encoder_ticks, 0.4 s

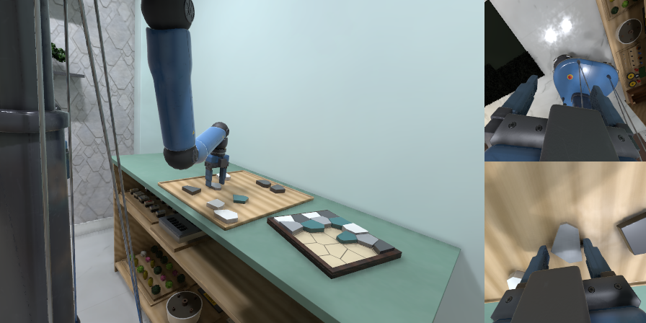R joints 19 9 95 0 -104 121, 471 -349 788, 0 0 -100, -65 76 0, 62. L joints 2 -17 127 0 -111 -2, 321 225 817, 0 0 -100, 0 -100 0, 94. Torso joints 657. Base. Camera -563 -367 1133, 97 -8 -23, -6 -99 11
2262,2156,3126,2046,862,3425,62,2074,1858,3498,2048,788,2022,94,657,0,0,2048

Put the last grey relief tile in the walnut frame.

2262,2156,3124,2046,865,3424,43,2074,1858,3498,2048,788,2022,94,657,0,0,2048
